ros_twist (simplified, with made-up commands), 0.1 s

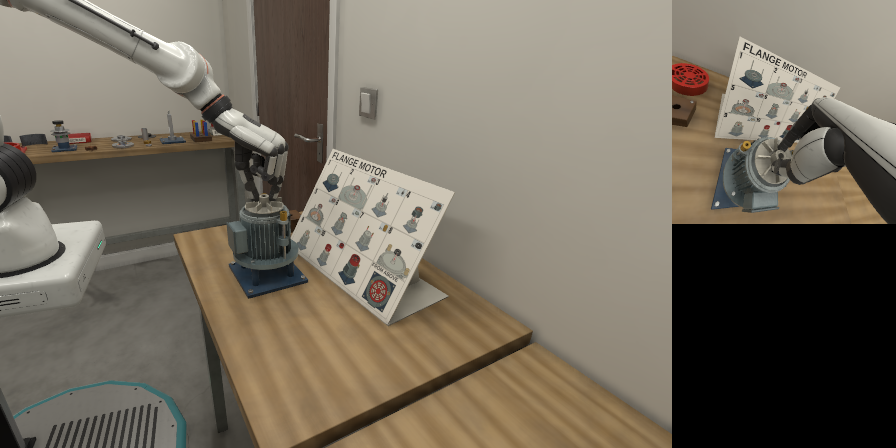R 577 -59 214, 1 0 -100, 97 -23 1, 7, tips 20 46 178, 22 85 180, 9 64 89, -14 61 80, -31 60 72. Base. Camera 459 -889 512, 30 86 -41, 95 -32 3

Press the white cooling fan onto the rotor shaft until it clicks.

twist: {linear: {x: 0.002, y: 0.002, z: -0.015}, angular: {x: 0.00, y: 0.00, z: 0.00}}
gripper: {position: 0.000}
thumb: {thumb_x: 0.000, thumb_y: 0.000, thumb_z: 0.000}
index: {index_x: 0.000, index_y: 0.000, index_z: 0.000}
middle: {middle_x: 0.000, middle_y: 0.000, middle_z: 0.000}
ring: {ring_x: 0.000, ring_y: 0.000, ring_z: 0.000}
little: {little_x: 0.000, little_y: 0.000, little_z: 0.000}
cmd_vel: {linear: {x: 0.000, y: 0.000}, angular: {z: 0.00}}
